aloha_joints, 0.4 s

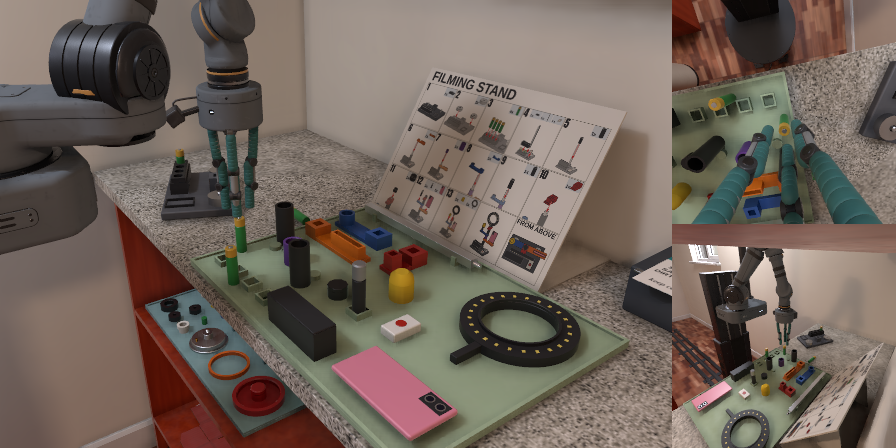R joints 30 -64 26 139 -3 17 -3, 402 60 979, 0 0 -100, -51 86 1, 30. Torso joints 870. Camera -2 -810 1386, 52 74 -43, 82 -57 -1
[0.532, -1.119, 0.450, 2.431, -0.051, 0.304, -0.048, 0.23, 0.870]

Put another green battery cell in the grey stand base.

[0.597, -1.206, 0.549, 2.399, -0.063, 0.220, 0.036, 0.23, 0.871]
